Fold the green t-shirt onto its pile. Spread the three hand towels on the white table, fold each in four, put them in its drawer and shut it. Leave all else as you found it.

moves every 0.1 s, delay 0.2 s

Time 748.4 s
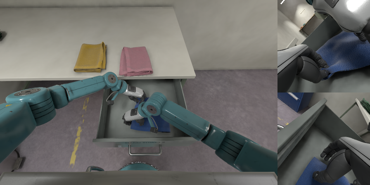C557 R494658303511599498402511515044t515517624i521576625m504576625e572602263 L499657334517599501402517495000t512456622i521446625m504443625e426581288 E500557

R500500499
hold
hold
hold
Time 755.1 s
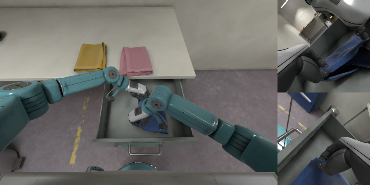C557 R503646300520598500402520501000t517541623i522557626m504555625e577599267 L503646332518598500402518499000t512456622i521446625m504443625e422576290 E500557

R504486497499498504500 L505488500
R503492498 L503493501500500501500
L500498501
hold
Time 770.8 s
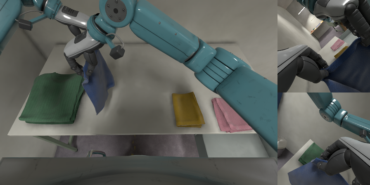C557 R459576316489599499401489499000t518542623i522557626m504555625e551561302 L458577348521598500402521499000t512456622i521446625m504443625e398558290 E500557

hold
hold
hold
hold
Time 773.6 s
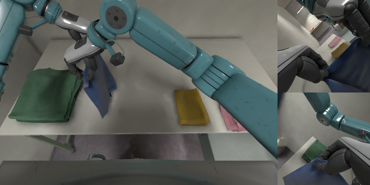C557 R459578313489599500401489499000t518542623i522557626m504555625e550564300 L458579345521598501402521499000t512456622i521446625m504443625e401565289 E500557

R500516499e498521504 L500516500e502525504
R500509499e498514504 Le502518504
hold
R500499499
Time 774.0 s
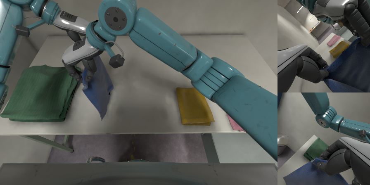C557 R459577311489599500401489499000t518542623i522557626m504555625e549565299 L458577343521598501402521499000t512456622i521446625m504443625e401567287 E500557

hold
hold
hold
L500501500
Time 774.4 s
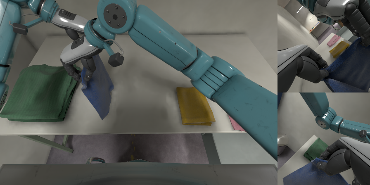C557 R459576310489599500401489499000t518542623i522557626m504555625e549565300 L458576342521598501402521499000t512456622i521446625m504443625e402568288 E500557

R502503500 L502503499
R505508500e511498502 L505508500
R508513500e516499502 L509513500
R511516500500501500500 L511516500
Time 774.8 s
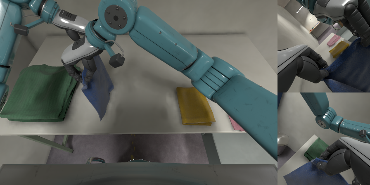C557 R459577310489599500401489499000t518542623i522557626m504555625e549565300 L459577342521598501402521499000t512456622i521446625m504443625e402568288 E500557

R513518500 L513518500
R515519500500500499500 L515519500
R518521500500500497500 L518521500
R521524500500500497500 L522523500500501500500
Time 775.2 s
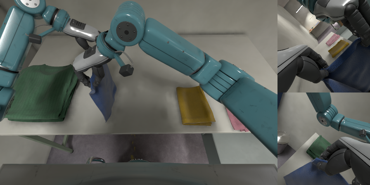C557 R464584310489599500401489500000t518542623i522557626m504555625e556568300 L464584342521598501402521499000t512456622i521446625m504443625e404571287 E500557

R523525500500500497500 L524526500
R525526500500500497500 L526526500500500500500
R526526500500500496500 L526526500
R526526500500500496500e520514489 L526526500
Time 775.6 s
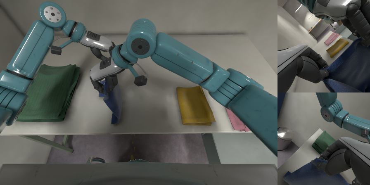C557 R473594310494600500400494500000t518542623i522557626m504555625e564573297 L473594342521598500402521500000t512456622i521446625m504443625e409576287 E500557

R525527500499500496500e519515487 L526527500
R526528500499500496500 L527528500
R526528500500500496500 L527528500
R526528500500500497500 L527528500
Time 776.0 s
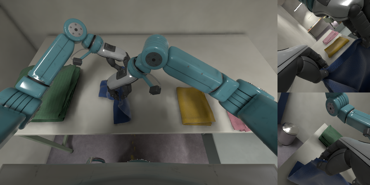C557 R484605310499600499400499500000t518542623i522557626m504555625e573578292 L484605342521598500402521500000t512456622i521446625m504443625e416581287 E500557

R526528499500500497500 L526528500
R525527500500500496500 L525527500
R523525500500500496500 L523525500
R521523500500500496500 L522523500
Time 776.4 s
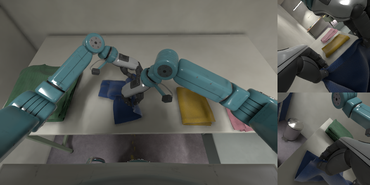C557 R496617310504600500400504500000t518542623i522557626m504555625e582582287 L496617342521598500402521500000t512456622i521446625m504443625e424584286 E500557

R520522500500500497500 L521522500
R520522499500500497500 L520521500
R519521500500500497500 L519521500
R518520500500500497500 L518520500
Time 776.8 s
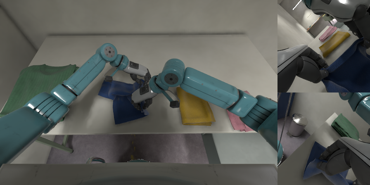C557 R504626310508600500400508500000t518542623i522557626m504555625e588584283 L504626342521598500402521500000t512456622i521446625m504443625e432587286 E500557

R517519500500500496500 L517518500
R516517500500500496500 L516517500
R513515500500500497500 L514514500
R510512500500500497500 L511511500
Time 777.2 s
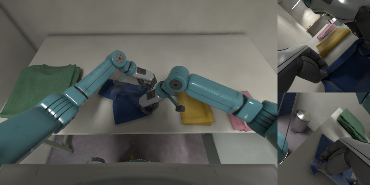C557 R513635310514599500401514500000t518541623i522557626m504555625e592585279 L512636342521598500402521500000t512456622i521446625m504443625e440587286 E500557

R507508500500500497500 L507507500
L503504500
hold
hold
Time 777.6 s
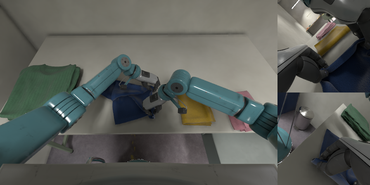C557 R517640310518598499402518499000t518541623i522557626m504555625e593585278 L517640342521598500402521500000t512456622i521446625m504443625e446586287 E500557

hold
L500500500500500501500t506478490i499517492m501511495
L500499500500500502500t505490496i499509496m501506497
L500499501500500502500t503505501i498498499m500499499
L500500501500500502500t502508502i496496500m500499499
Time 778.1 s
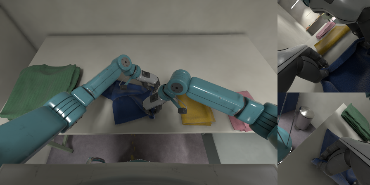C557 R517640310518598499402518499000t518541623i522557626m504555625e593585278 L516640342520598500402520499000t513456622i526447625m504443626e446586287 E500557

L500500501500500503500t503514503i498491501m500495500
L500499501500500503500t503511502i498495501m500496500
L500498501500500502500t502511501i498492500m500493500
L500498500500500502500t500502500i500499500m500499500
